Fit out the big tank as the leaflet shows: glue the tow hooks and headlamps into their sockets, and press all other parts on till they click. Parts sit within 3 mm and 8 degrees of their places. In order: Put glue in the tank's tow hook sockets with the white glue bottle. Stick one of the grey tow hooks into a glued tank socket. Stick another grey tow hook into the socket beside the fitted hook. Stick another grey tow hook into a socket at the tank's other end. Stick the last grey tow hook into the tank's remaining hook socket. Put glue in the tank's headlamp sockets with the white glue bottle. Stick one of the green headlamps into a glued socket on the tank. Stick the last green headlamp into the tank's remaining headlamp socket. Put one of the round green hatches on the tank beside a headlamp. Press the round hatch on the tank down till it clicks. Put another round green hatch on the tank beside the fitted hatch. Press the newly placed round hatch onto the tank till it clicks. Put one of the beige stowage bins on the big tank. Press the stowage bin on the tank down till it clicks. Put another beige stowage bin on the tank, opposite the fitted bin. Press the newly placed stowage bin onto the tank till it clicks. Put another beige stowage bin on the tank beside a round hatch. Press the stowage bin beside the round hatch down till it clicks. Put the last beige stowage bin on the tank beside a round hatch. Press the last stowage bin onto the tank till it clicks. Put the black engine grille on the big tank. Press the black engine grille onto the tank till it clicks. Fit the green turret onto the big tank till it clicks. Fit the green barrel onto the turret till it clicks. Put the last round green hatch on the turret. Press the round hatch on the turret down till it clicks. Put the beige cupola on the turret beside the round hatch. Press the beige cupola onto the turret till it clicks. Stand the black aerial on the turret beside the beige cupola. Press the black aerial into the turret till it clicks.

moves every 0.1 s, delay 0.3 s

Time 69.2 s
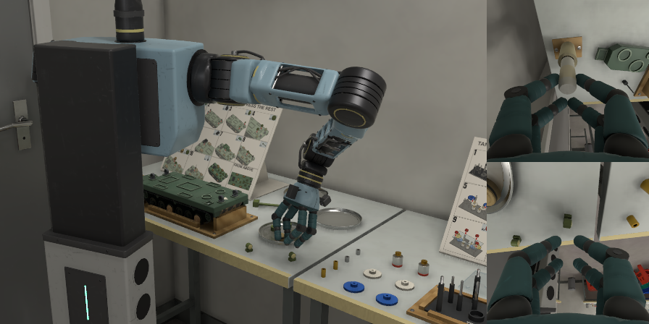C518 R525650581466590472564500423015t518484631i519515631m481515631r481485631e552556534 L401632735487598488569500427017t519516630i519483631m481492628r481508628e363566681

L501503500497500503500
L502503501496500504500
L502504502497500504500
L502504501498500503500
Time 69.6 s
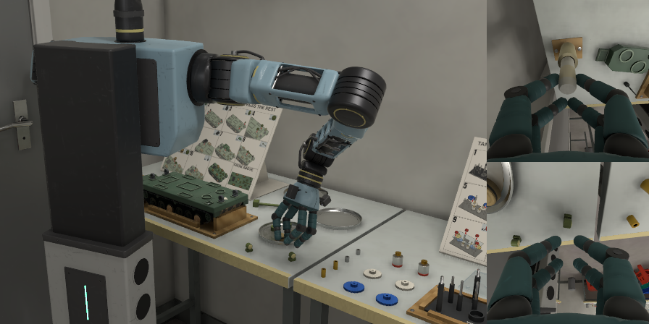C518 R525650581466590472564500423015t518484631i519515631m481515631r481485631e552556534 L400634735488599488569500427017t519516630i519483631m481492628r481508628e362566680

L501503500499500502500
L500502499
hold
hold
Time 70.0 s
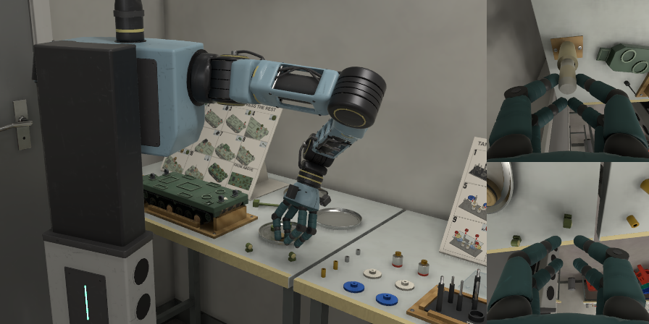C518 R525650581466590472564500423015t518484631i519515631m481515631r481485631e552556534 L401635735484597484569500428017t519516630i519483631m481492628r481508628e367567682

hold
R498510500500510500500t500497500i500504500m500504500r500496500
R497520501501518500500
R497524501501518500500i500503500
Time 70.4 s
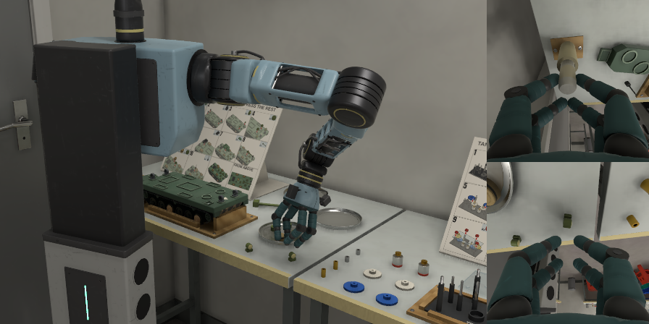C518 R525650581466590472564500423015t518484631i519515631m481515631r481485631e552556534 L401636735483597483569500428017t519516630i519483631m481492628r481508628e368567682

R498521500501511500500
R499512499500505500500
hold
hold
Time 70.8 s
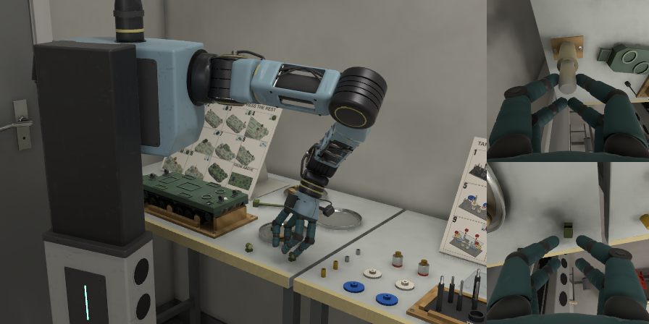C518 R524656582462590478550500413021t518481631i519519631m481519631r481481631e552557535 L401636735483597483569500428017t519516630i519483631m481492628r481508628e368567682

hold
R499501500t500504500i500495500m500496500r500504500 L499500499t500496499i500505499
Lt501500500i500499500
R500501500t500504500i500495500m500496500 Lt500502500i500498500m500498500r500502500
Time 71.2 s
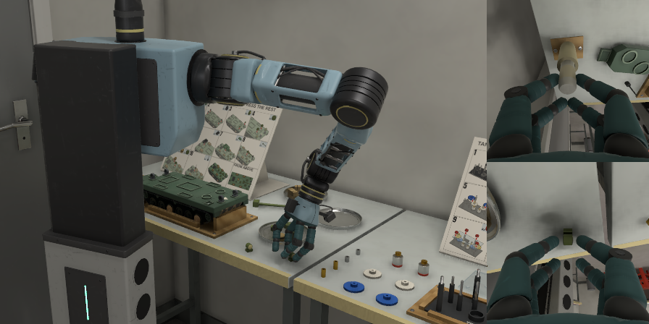C518 R524658581461590479547500412022t518481631i519519631m481519631r481481631e553557537 L401636735483597483569500428017t519516630i519483631m481492628r481508628e368567682

Rt500504500i500495500m500496500r500504500 L500497499t500504500i500496500m500495501r500505501
R500500499t500504500i500496500m500496500r500504500 L501484498500498500500t499511500i500490500m500486502r500514502
Rt500504500m500496500r500504500 L502472495500494500500t500522500i500478500m500473503r500527503
Rt500501499i500496498m500498499r500502499 L509473485500479500500t500522500i500479500m500471502r500529502
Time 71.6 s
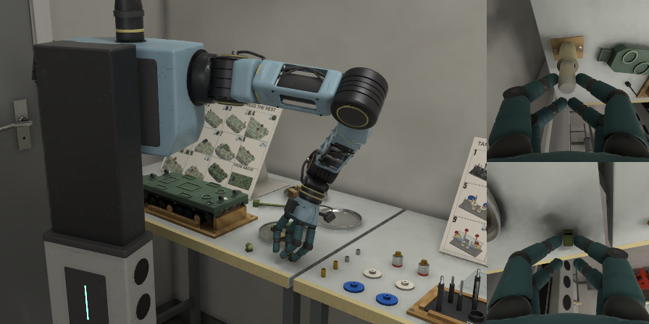C518 R524659582461590479547500412013t518485631i519514631m481515631r481485631e553557537 L401636735483597483569500428021t519518631i519481631m481491628r481508628e368568682

R498498500t500504498i500491496m500494497r500505497 L517482474500463500500m500478501r500522501
R494490509500499499500t500505498i500489496m500493497r500507497 L522495467499452500500r500513500
R489479521500497499500t500506498 L523504466499451500500m500494500
R480470538500494500500m500496499 L518512472499460500500
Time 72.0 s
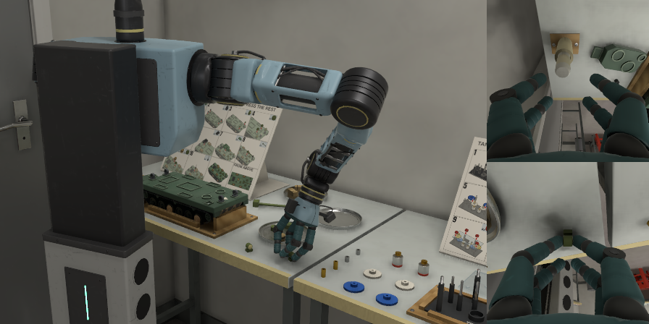C518 R524659582461590479547500412009t518487631i519512631m481511630r481489630e553557537 L403628732485597482579500438062t519539631i519461631m481466631r481534631e366565682

R473465551500491500500 L513516480499471500500
R469465559500490500500 L507513488499483500500
R467466563500489501500
R466468564500490501500
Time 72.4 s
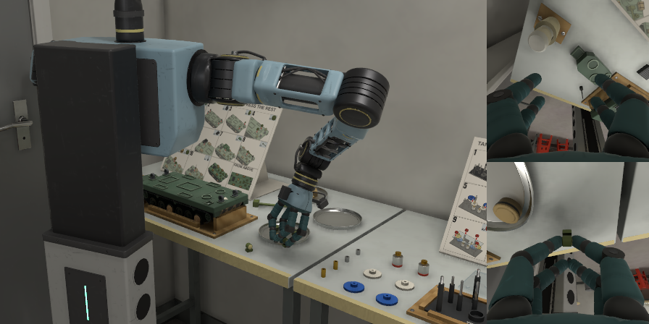C518 R520651590463590478551500414007t518487631i519511631m481507628r481493628e555558540 L411630722496597477599501487069t519543631i519457631m481458631r481542631e361567680

R465469564501490501500
R465472565501490500500e497497581
R465476565501489501500e488496582
R466484565501489501500 L499500499
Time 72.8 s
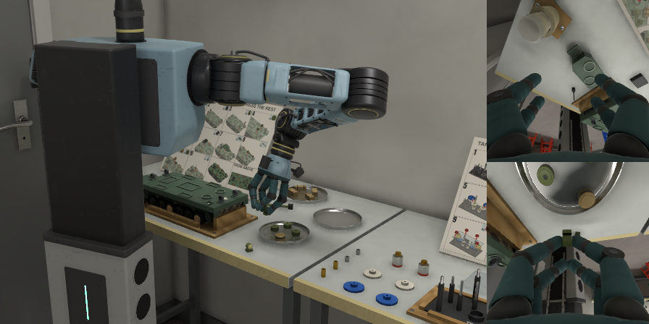C518 R509640612466590472562499421007t518487631i519511631m481507629r481493628e561560562 L413633720499597476600501498069t519543631i519457631m481457631r481542631e360568679

R468492560501490501500
R475504545501493500500
R484513528501496500500
R493513513
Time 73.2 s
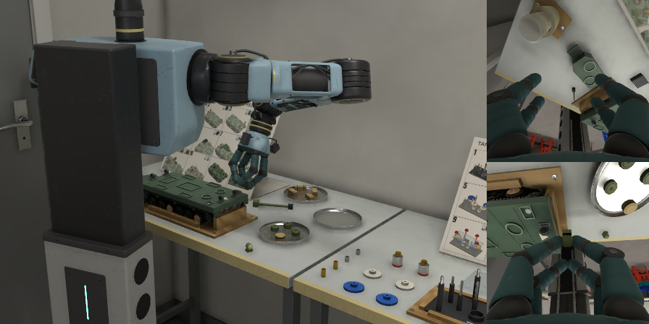C518 R497632635470590468572499431007t518487631i519511631m481507629r481493628e558559591 L412633720499597476600500498069t519543631i519457631m481457631r481542631e359568679

R498508504
hold
hold
hold
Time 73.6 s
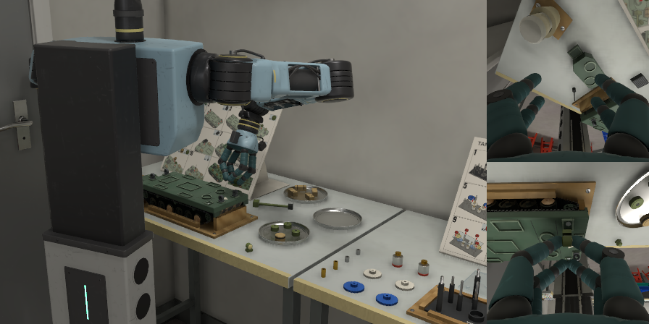C518 R491635646472590466575499434007t518487631i519511631m481507629r481493628e551561605 L412633720499597476600500498069t519543631i519457631m481457631r481542631e359568679

hold
hold
R501500499
L501499498
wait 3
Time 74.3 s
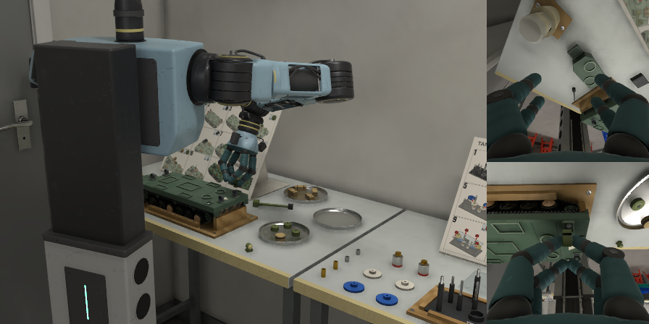C518 R491636646471590467575500434007t518487631i519511631m481507629r481493628e551562605 L412633720499597476600500498069t519543631i519457631m481457631r481542631e359568679

R501503497502500497500
R500506497505500495500
R500506497506500494500
R499504497506500494500
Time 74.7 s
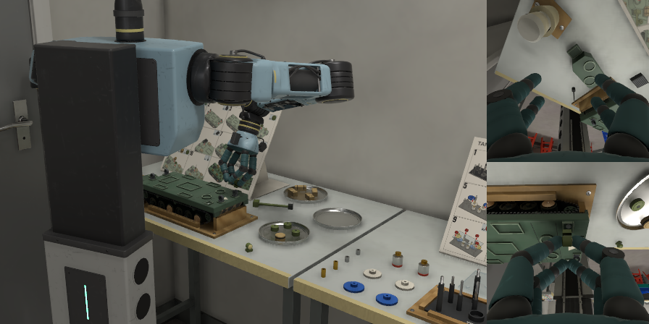C518 R491636646471590467575500434007t518487631i519511631m481507629r481493628e551562605 L413633720499597476600500498069t519543631i519457631m481457631r481542631e359568679

R499503497
R499503498
R499503498
R499503497
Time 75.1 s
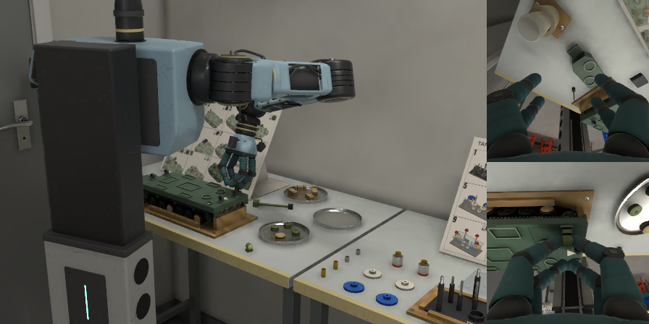C518 R491638645478594473575499434007t518487631i519511631m481507629r481493628e551561605 L413633720499597476600500498069t519543631i519457631m481457631r481542631e359568679

R499503497499500501500
R500502498497500503500
R502502501494500506500
R503502502493500507500
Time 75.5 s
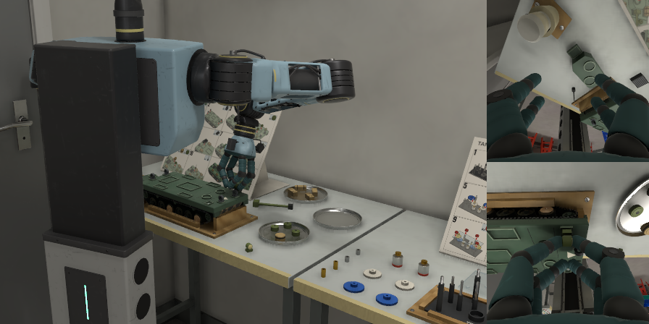C518 R491639645479594474575499434007t518487631i519511631m481507629r481493628e551561605 L413633720499597476600500498069t519543631i519457631m481457631r481542631e359568679

R502502502494500506500
hold
hold
hold
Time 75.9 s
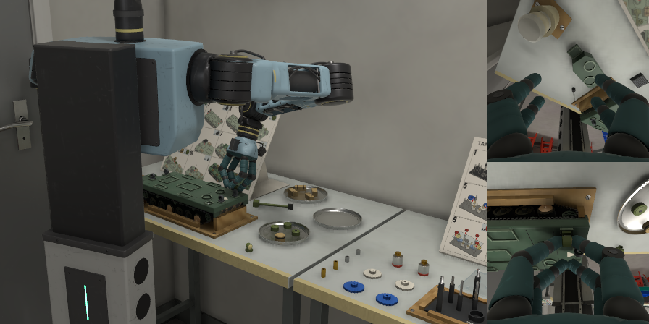C518 R491640645473591468575499434007t518487631i519511631m481507629r481493628e550563606 L413633720499597476600500498069t519543631i519457631m481457631r481542631e359568679

R501501499t500505498i500493497m500498499
R501502499t500502500i500498499m500499500r500501500
Rt500499500i500501500m500501500r500499500
R501498498t500497500i500503500m500503500r500497500
R501487494500501500500t500495500i500505500m500505500r500495500
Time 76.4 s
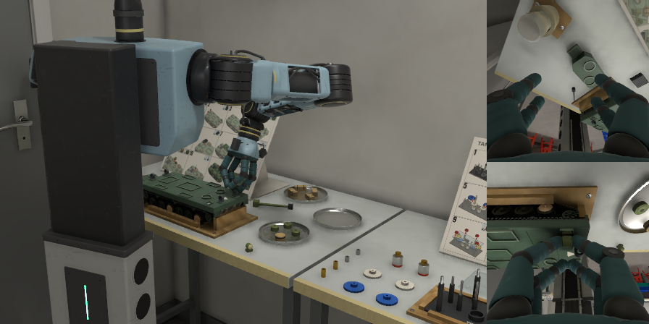C518 R491640645471589466575499434007t518487631i519511631m481507629r481493628e550564606 L413633720499597476600500498069t519543631i519457631m481457631r481542631e360568679

R502476485500503500500t500485500i500516500m500516502r500484502
R504476465500507500500i500514500m500516502r500484502
R507483444500512500500t501492500i500510500m500514502r500487502e525488447
R509494430500515500500t501499500r500493501e525491432
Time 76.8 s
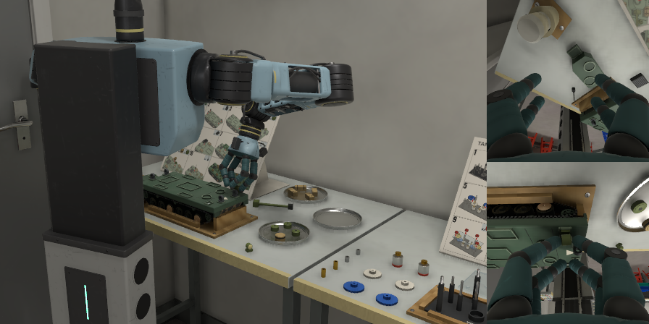C518 R492638644471590466575499434016t518483631i519515631m481510629r481489629e551564605 L413633720499597476600500498069t519543631i519457631m481457631r481542631e359568679

R510503425500516500500
R510512425500516500500t500501500m500502500r500498500
R509519427499516500500
R507527434499514500500
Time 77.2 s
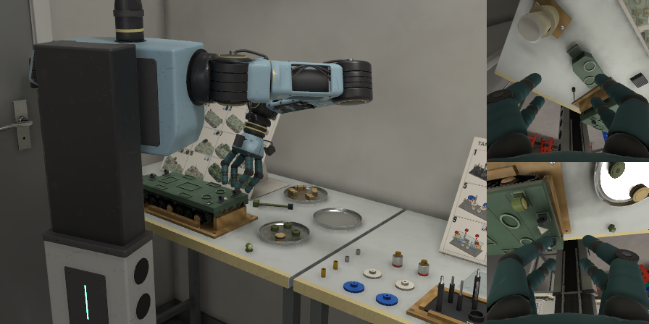C518 R494633626467590472565500424038t519472631i519527631m481525631r481475631e558559589 L413633720499597476600500498069t519543631i519457631m481457631r481542631e359568679

R506533444499512500500
R504533461499508500500
R503529477
R501519490
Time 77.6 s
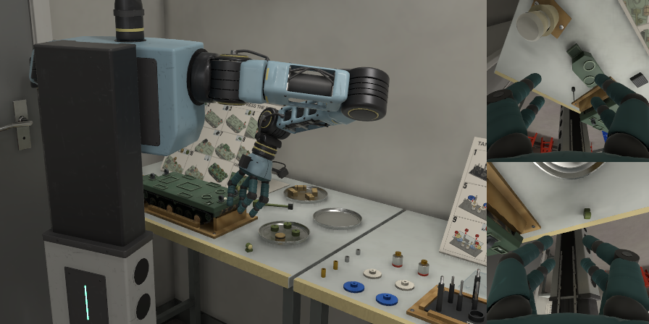C518 R498640602462590479549501413038t519473631i519527631m481527631r481473631e561560560 L413632720499597476600500498069t519543631i519457631m481457631r481542631e360568679

hold
hold
hold
hold
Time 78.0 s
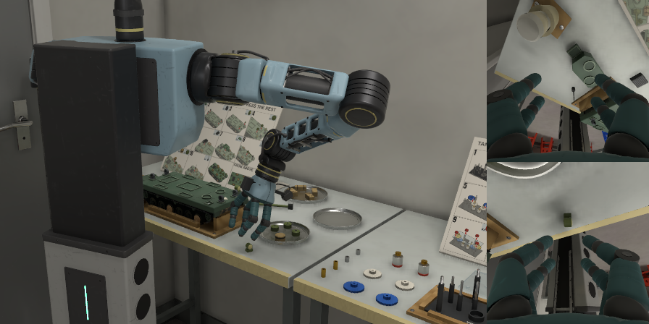C518 R499650594461590480545500411038t519473631i519527631m481527631r481473631e559561552 L413633720499597476600500498069t519543631i519457631m481457631r481542631e360568679

hold
hold
hold
R499500501
hold
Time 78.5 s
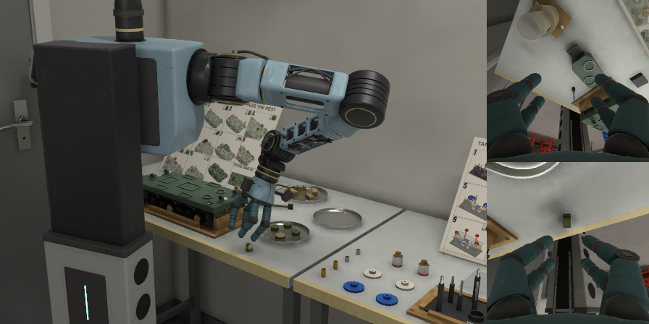C518 R498650594461590480545500411038t519473631i519527631m481527631r481473631e559561552 L413633720499597476600500498069t519543631i519457631m481457631r481542631e360568679

hold
hold
R500499499
hold
R500505499501499500500t500512500i500488500m500488500r500512500
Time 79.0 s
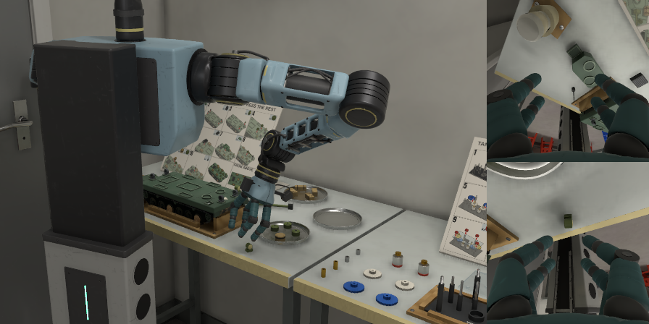C518 R498650594461590480545500411038t519473631i519527631m481527631r481473631e559561553 L413633720499597476600500498069t519543631i519457631m481457631r481542631e360568679

R500516498501495500500
R500523498500494500500t500512500i500487500m500488500r500512500
R500524499500495500500t500502499i500496499m500497499r500503499
R500518499500497500500t500505498i500492497m500492497r500507497
Rt500501500i500498500m500498500r500501500
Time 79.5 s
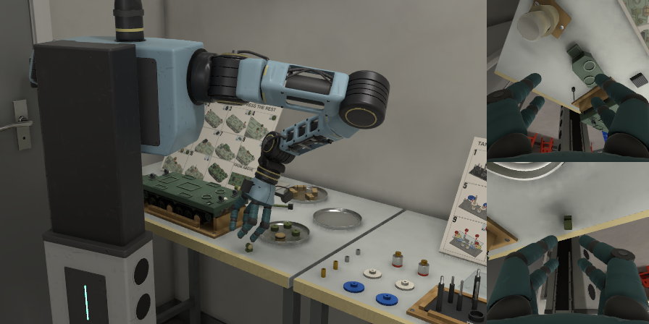C518 R498652594461590480546500411022t519481631i519520631m481519631r481481631e559562554 L413633720499597476600500498069t519543631i519457631m481457631r481542631e360568679

Rt500504500i500494499m500494499r500505499
Rt500506498i500492497m500493498r500507498
hold
Rt500506498i500491497m500494498r500506498
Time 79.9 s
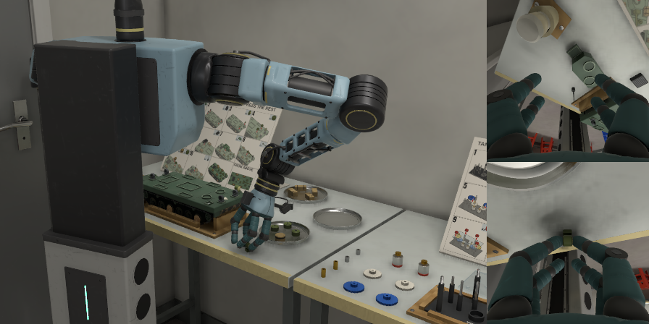C518 R499659594462590478551500414010t519487630i519513630m481512630r481488629e560564559 L413633720499597476600500498069t519543631i519457631m481457631r481542631e360568679

hold
Rm500497499
R498492500
R496479503500499500500
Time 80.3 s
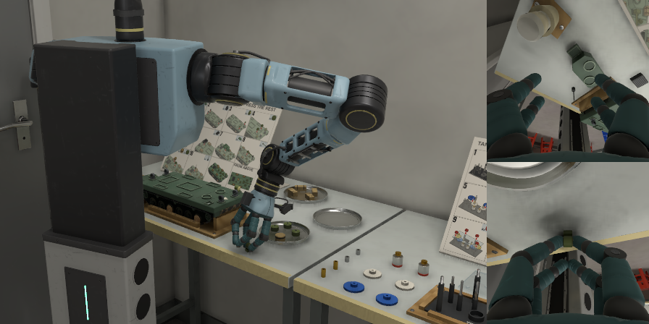C518 R499659594462590478551500414007t519488630i519512630m481507628r481493628e560564559 L413633720499597476600500498069t519543631i519457631m481457631r481542631e360568679

R489465512500496500500
R478456526500492500500
R467456539500488500500
R460461547500485500500
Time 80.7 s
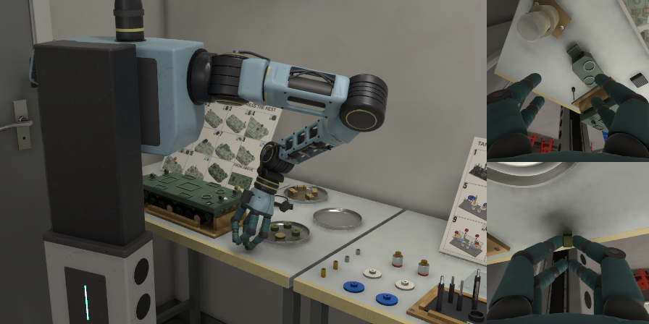C518 R498656594462590478551500414007t519488631i519512631m481506629r481493628e560564558 L413633720499597476600500498069t519543631i519457631m481457631r481542631e360568679

R457470551500484500500
R457478550500484500500
R461485543500487501500
R469493533500490501500e478502554
